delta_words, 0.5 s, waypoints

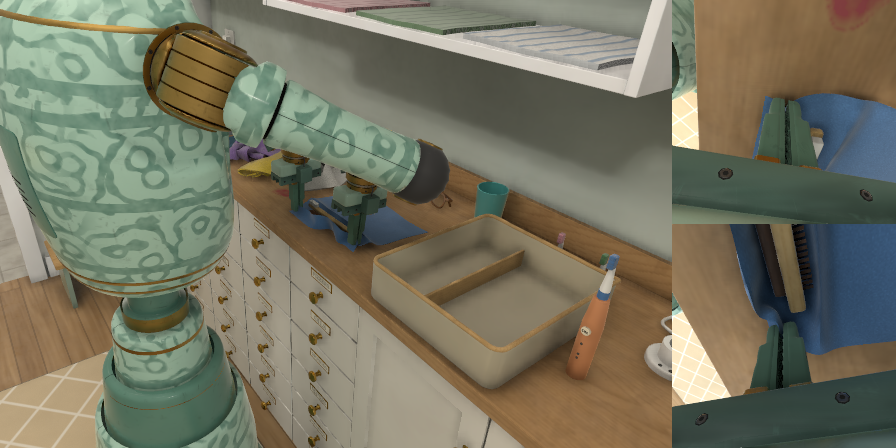R 58 577 961, -7 100 -4, 81 8 58, 2. L -77 585 1120, 1 100 0, 82 0 58, 2. Base. Camera 600, 2 49 87, 100 -3 0

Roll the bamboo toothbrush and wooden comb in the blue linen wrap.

R left 17 up 1 near 14 tipnear 2 tipleft 1 close 1 L left 17 up 6 near 10 tipnear 2 tipleft 3 close 2 B500500500
